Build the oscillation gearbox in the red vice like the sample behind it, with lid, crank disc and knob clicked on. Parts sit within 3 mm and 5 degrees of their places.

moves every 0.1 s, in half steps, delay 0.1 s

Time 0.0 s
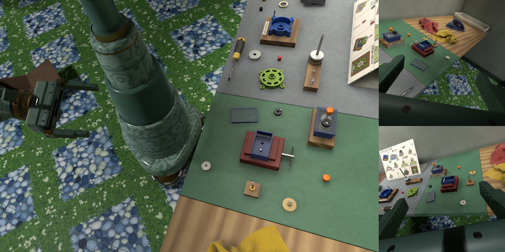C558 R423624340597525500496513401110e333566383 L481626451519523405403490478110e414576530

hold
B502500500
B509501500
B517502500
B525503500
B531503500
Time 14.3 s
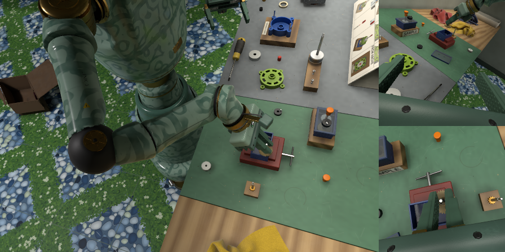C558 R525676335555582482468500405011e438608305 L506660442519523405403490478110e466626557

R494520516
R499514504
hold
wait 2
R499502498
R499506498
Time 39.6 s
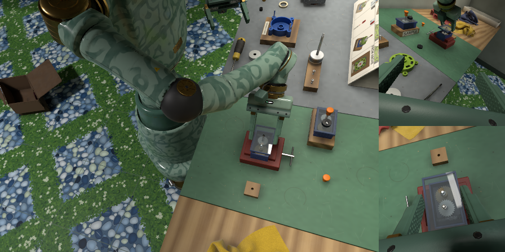C558 R522679341481576438405500530055e476615334 L506660442519523405403490478110e466626557

R500512500
R500512500
R500510500
R498510501
R498510501
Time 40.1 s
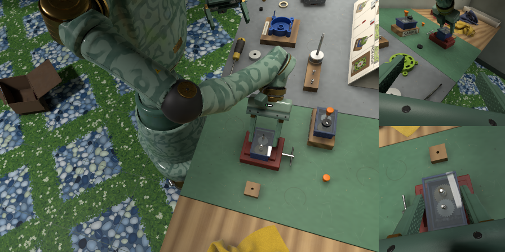C558 R522682341481576438405500530055e476617335 L506660442519523405403490478110e466626557

R500510500
R500514500
R500512500
R500514500
R500516500
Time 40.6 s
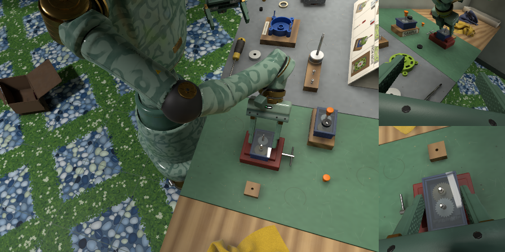C558 R522684341481576438405500530055e476618336 L506660443519523405403490478110e466626557

R499516498
hold
hold
R499512498
R499506498
R500502500
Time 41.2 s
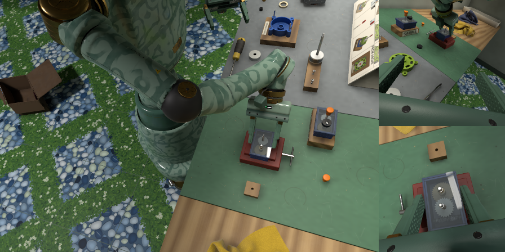C558 R522684341481576438405500530055e476619336 L506660443519523405403490478110e466626557

R500496500
hold
hold
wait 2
R500498500502500499514
R500500500502500499513
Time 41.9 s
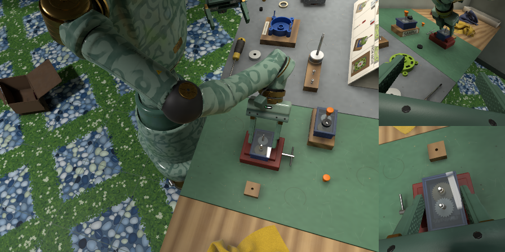C558 R522684341481576438405500530055e476618336 L506660442519523405403490478110e466626557

R500500500
hold
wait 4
R498502501
hold
hold
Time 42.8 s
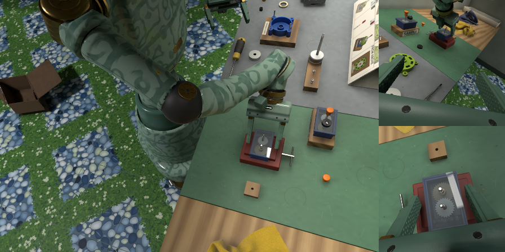C558 R522684341481577439405500530068e476618335 L506660442519523405403490478110e466626557

hold
R503490510
R505480519
R511470541500498500500
R515468556500490500480
R518478551498466501500
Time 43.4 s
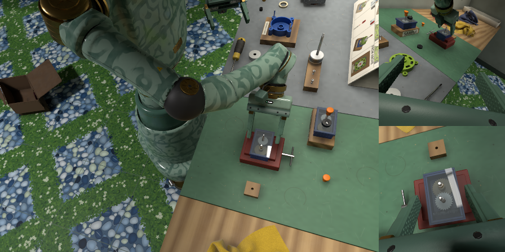C558 R523681345481577439404500529068e478616337 L506660442519523405403490478110e466626557

R518492537498442501500
R515502527500428500500
R516508529502424499500
R516512531500424500500
R517514533500426500500
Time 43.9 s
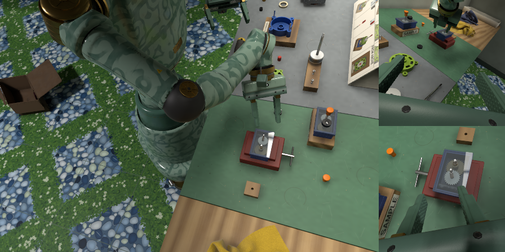C558 R528679355513577437402500480048e476619336 L506660442519523405403490478110e466626557

R517516535500426500500
R516520537499424498500
R513522540501424498500
R511522541502424499500
R511520541502424499500
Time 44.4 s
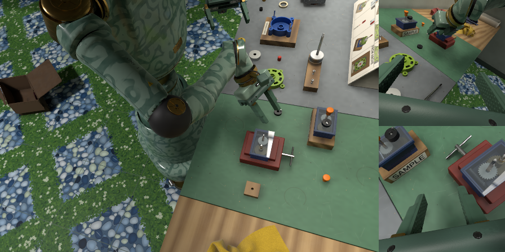C558 R532684365550576459436500423048e468621328 L506660442519523405403490478110e466626557

R511520541500424500500
R508520539500430500500
R505518534502440499500
R502512524502456499500
R502506514502472499500
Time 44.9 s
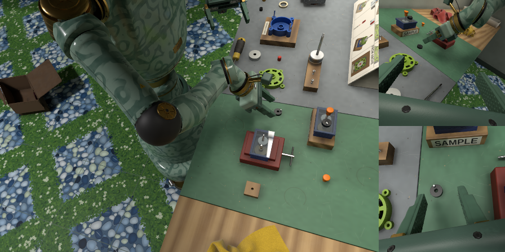C558 R534689375564577496494499400048e464616322 L506660442519523405403490478110e466626557

hold
R500502500
hold
hold
R504506501500498500500
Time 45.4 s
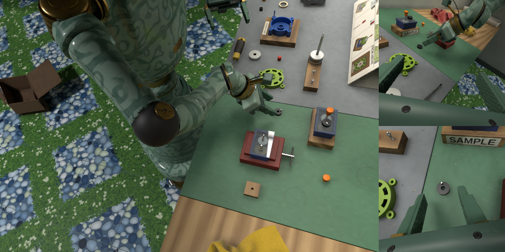C558 R535690377564576504506500400048e464614321 L506660442519523405403490478110e466626557

R511512501
R519522501
R523530500500498500500
R523530502
R519524501
